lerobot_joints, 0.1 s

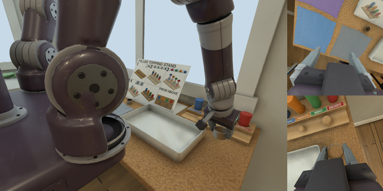R joints 18 12 60 83 121 7 -132, 492 -302 79, 48 -5 -87, -10 -100 0, 51. L joints 40 26 -12 117 3 44 -33, 362 432 246, 8 2 -100, 18 -98 0, 94. Torso joints 713. Base. Camera -31 -401 393, 67 65 -37, 70 -71 2
{"right_j1.pos": 17.8, "right_j2.pos": 11.8, "right_j3.pos": 60.4, "right_j4.pos": 82.9, "right_j5.pos": 121.3, "right_j6.pos": 7.0, "right_j7.pos": -132.0, "right_grip.pos": 54, "left_j1.pos": 40.4, "left_j2.pos": 26.5, "left_j3.pos": -12.1, "left_j4.pos": 117.3, "left_j5.pos": 3.4, "left_j6.pos": 43.9, "left_j7.pos": -32.6, "left_grip.pos": 100, "t1.pos": 712.6, "forward.pos": 0.0, "left.pos": 0.0, "turn_left.pos": 0.0}

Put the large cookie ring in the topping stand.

{"right_j1.pos": 15.5, "right_j2.pos": 23.3, "right_j3.pos": 46.5, "right_j4.pos": 83.5, "right_j5.pos": 117.3, "right_j6.pos": 5.4, "right_j7.pos": -125.6, "right_grip.pos": 49, "left_j1.pos": 40.4, "left_j2.pos": 26.5, "left_j3.pos": -12.1, "left_j4.pos": 117.3, "left_j5.pos": 3.4, "left_j6.pos": 44.0, "left_j7.pos": -32.6, "left_grip.pos": 100, "t1.pos": 712.6, "forward.pos": 0.0, "left.pos": 0.0, "turn_left.pos": 0.0}
